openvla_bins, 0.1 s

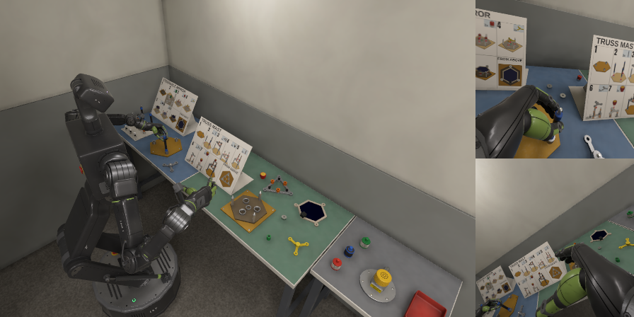R -160 99 1086, -34 -33 88, 94 -19 30, 96, tips 15 -12 123, 21 106 124, 4 106 125, -13 107 122, -28 104 102. L -458 -125 1747, 55 83 12, -59 49 -65, 10, tips 15 -34 125, 24 -58 126, 7 -60 126, -10 -40 66, -21 -39 60. Base. Camera 1141, 4 -78 -63

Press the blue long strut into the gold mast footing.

128 128 128 128 128 128 255 128 128 128 128 128 128 128 128 128 128 128 128 128 128 128 128 128 128 128 128 128 0 128 123 127 127 126 127 129 131 128 128 128 128 128 128 128 128 128 128
